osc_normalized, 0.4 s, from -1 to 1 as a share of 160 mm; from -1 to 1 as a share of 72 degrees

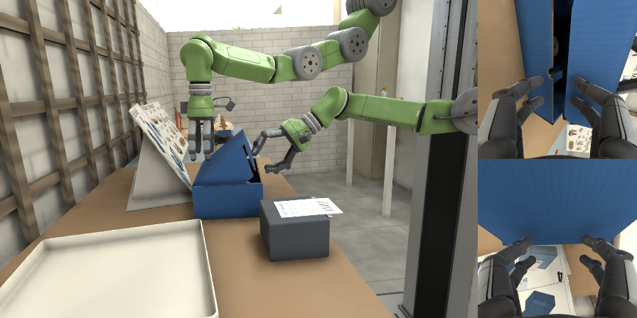R 632 -8 942, 5 0 -100, 8 100 1, 76, tips 19 -46 147, 18 46 147, -18 46 147, -18 -46 147. L 467 -19 905, 82 -7 -57, 57 -5 82, 45, tips 18 31 147, 18 -30 147, -18 -30 147, -18 30 146. Base. Camera 591 796 1112, -7 -97 -24, -100 8 -5

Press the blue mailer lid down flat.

[-0.208, 0.015, 0.018, 0.001, -0.023, 0.000, -0.20, 0.000, 0.000, 0.000, 0.000, 0.000, 0.000, 0.000, 0.000, 0.000, 0.000, 0.000, 0.000, -0.006, 0.001, 0.004, 0.000, 0.000, 0.000, 0.29, 0.000, -0.006, -0.004, 0.000, 0.000, 0.000, 0.000, 0.000, 0.000, 0.000, 0.000, 0.000, 0.000, 0.000, 0.000]
